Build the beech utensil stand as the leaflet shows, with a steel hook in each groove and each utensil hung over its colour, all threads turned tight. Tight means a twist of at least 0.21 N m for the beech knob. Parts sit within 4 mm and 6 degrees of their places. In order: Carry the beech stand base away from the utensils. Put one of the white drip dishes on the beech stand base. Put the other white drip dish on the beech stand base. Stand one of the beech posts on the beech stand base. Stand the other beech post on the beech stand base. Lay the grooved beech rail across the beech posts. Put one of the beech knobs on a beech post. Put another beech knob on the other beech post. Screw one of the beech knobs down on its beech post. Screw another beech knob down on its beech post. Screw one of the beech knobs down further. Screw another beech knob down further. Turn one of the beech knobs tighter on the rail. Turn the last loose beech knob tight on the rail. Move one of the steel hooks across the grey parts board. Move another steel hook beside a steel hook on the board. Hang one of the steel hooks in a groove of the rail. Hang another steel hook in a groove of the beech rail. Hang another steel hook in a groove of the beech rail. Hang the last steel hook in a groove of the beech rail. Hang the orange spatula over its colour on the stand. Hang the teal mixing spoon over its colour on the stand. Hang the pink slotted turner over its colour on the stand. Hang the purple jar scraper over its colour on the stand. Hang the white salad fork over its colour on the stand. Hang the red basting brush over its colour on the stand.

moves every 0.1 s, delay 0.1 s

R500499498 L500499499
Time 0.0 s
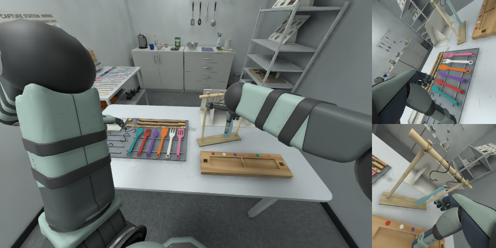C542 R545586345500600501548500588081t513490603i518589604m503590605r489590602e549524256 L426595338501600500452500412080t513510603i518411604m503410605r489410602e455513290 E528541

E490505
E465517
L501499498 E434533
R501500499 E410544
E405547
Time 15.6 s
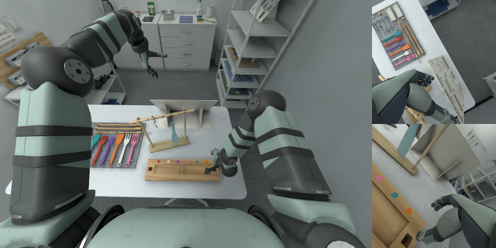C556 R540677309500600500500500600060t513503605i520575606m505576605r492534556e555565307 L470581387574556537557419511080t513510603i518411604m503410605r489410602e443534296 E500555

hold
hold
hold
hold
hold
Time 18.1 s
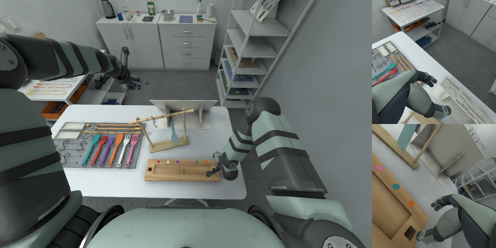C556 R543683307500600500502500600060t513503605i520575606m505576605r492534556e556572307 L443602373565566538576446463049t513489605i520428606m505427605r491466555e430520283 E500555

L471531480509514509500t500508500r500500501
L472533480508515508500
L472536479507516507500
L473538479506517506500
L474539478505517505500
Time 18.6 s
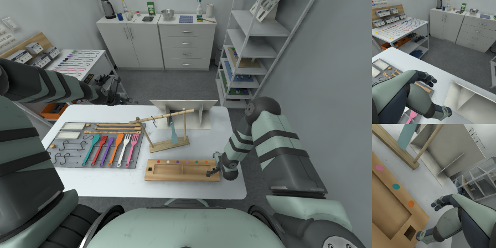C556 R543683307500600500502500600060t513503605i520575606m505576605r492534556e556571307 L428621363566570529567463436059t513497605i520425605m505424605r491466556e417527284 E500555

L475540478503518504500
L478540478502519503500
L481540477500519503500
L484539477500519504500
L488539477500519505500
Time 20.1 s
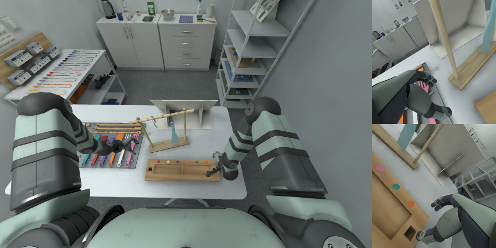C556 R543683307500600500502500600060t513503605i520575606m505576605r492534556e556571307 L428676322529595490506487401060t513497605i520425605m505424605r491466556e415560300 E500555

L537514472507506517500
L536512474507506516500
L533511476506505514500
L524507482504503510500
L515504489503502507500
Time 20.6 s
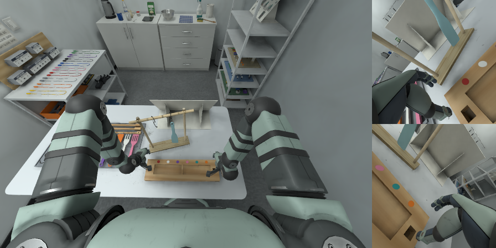C556 R543683307500600500502500600060t513503605i520575606m505576605r492534556e556571307 L444682309503600498499498400060t513497605i520425605m505424605r491466556e430568306 E500555

hold
L501500498
hold
hold
hold
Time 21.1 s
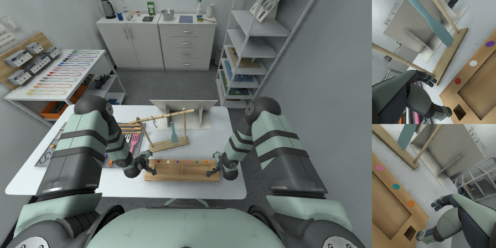C556 R543683307500600500502500600060t513503605i520575606m505576605r492534556e556571307 L445683308500600500498500400060t513497605i520425605m505424605r491466556e432569306 E500555

hold
hold
L500499499
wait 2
R500503499 L500506498
R499508500 L500514498
R499516501499500500500 L500522497
R499522502 L501526498499500500500
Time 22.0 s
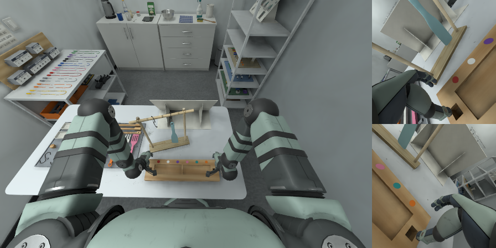C556 R542686307500600499502501600060t513503605i520575606m505576605r492534556e555574307 L445688308500600500498500400060t513497605i520425605m505424605r491466556e432575307 E500555

R499522501 L501522498
R499518500 L500514498
R500513499 L500506498
R500509499 L500502499
hold
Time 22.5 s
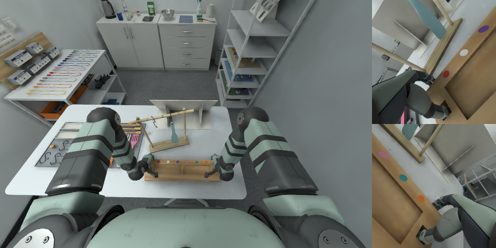C556 R542695308500600499502501600060t513503605i520575606m505576605r492534556e553582307 L446695307500600499498499400059t513497605i520425605m505424605r491466556e433581306 E500555

hold
hold
Rt500502500i500497500m500496500 Lt500497500i500503500m500504500
Rt500504500i500496500m500495500 Lt500496500i500504500m500505500
Ri500496500m500495500 L500499499t500496500i500504500m500505500
Rt500503500i500496500m500495500 Lt500496500i500504500m500505500
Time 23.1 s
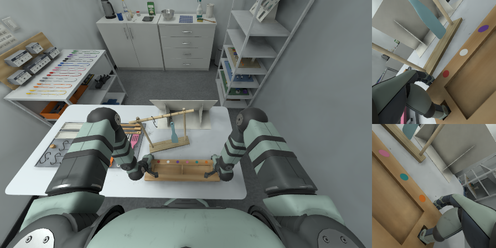C556 R542695308500600499502501600053t513506605i520572605m505572605r492534556e552582307 L446695307500600499498499400053t513494605i520427605m505428605r491466556e433581306 E500555

Rt500503500i500496500m500500501 Lt500496500i500499500m500499500
Rt500503500i500501500m500501500 Lt500496500i500499500m500499500
Rt500504500i500501500 Lt500496500
Lt500496500
Rt500504500 Lt500495500i500503500m500504500
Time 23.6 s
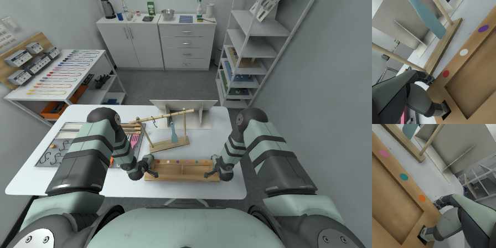C556 R542695308500600499502501600050t513510605i520572605m505573605r492534556e553582307 L445695307500600499498499400050t513489605i520427605m505427605r491466556e433581306 E500555

Rt500504500i500498500m500497500 Lt501483497i499510499m500510498r500500498
Rt501516498i499491500m500491499r500500498 Lt502472494i499516499m500516497
Rt502527494i499485499m500485497 Lt502470492i499516498m499516496r500500497
Rt502530492i499484498m500484496r500500497 Lt502469491i499517498m499518496
Rt502531491i499483497m499483496 Lr500500498
Rt502531491r500500498 Lr500500498
Rr500500498 Lr500500498
Rr500500498
R500497499 L500496499r500500498
R501492499r500500498 L500492499
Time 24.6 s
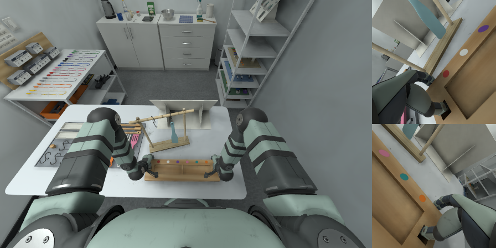C556 R542695308500600499502501600046t513512605i520570605m505570605r492534551e553582307 L446695307500600499498499400046t513488605i520429605m505429605r491466551e433581306 E500555

R501484499 L500484499
R501476499 L501475499t502468491m500517496r500499498
R503467498t502532491m500484496r500501498 L502467498
R506463498499499500500 L505464496500499500500
R509463497 L509464495
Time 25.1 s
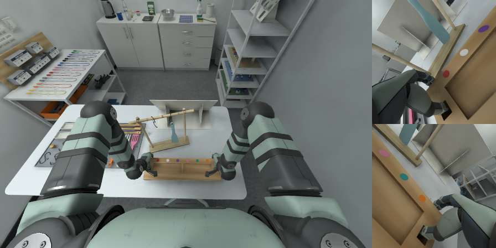C556 R543685307500600500502500600046t513512605i520570605m505570605r492534549e555570307 L446684307500600499498499400046t513488605i520429605m506429605r491465548e432569306 E500555

R513467496 L513466494499499500500r500499499
R513473496i499484498r500501499 L513472494
R509481498 L509481495
R505488498e500488497 L505489497e500495498
hold
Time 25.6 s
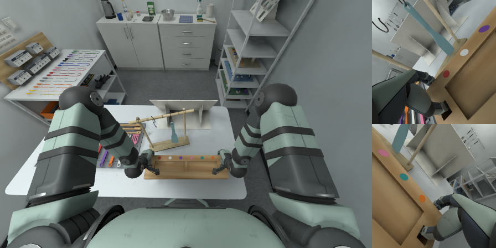C556 R548671306500600499501501600046t513512605i520570605m505570605r492536547e557557305 L451671305500600499499499400046t513488605i520429605m506430605r491464547e430559305 E500555

hold
hold
hold
hold
hold
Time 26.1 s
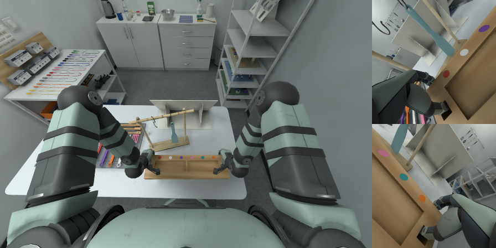C556 R548671306500600499501501600046t513512605i520570605m505570605r492536547e557557305 L452670305500600499499499400046t513488605i520429605m506430605r491464547e430560305 E500555

L500498498
hold
L500498498
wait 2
B500502500
B498507500
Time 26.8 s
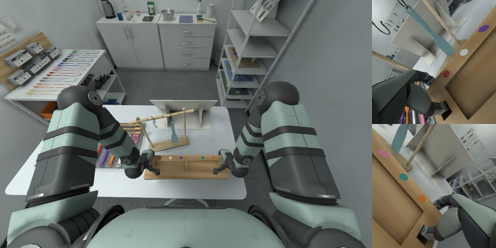C556 R548671306500600499501501600046t513512605i520570605m505570605r492536547e556557305 L452670305500600499499499400046t513488605i520429605m506430605r491464547e429560305 E500555

B496515499
B493523499
B491531499
B489538499
L498498498500500500500 B487545499
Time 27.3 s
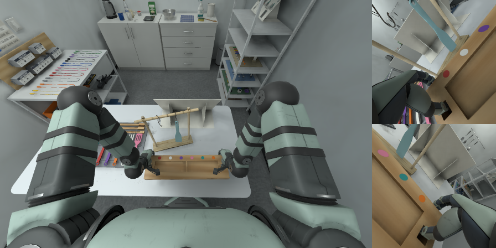C556 R548671306500600499501501600046t513512605i520570605m505570605r492536547e553557304 L451670304500600499499499400046t513488605i520429605m506430605r491464547e426560304 E500555

L499498499 B485551499
B484556498
B483560498
B482563498
B481566498
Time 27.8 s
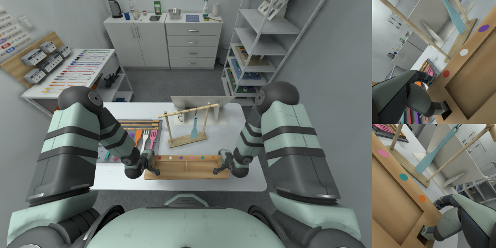C556 R548671306500600499501501600046t513512605i520570605m505570605r492536547e553557304 L451670304500600499499499400046t513488605i520429605m506430605r491464547e426560304 E500555

B481567498
B481568498
B481567498
B482566498
B482564498
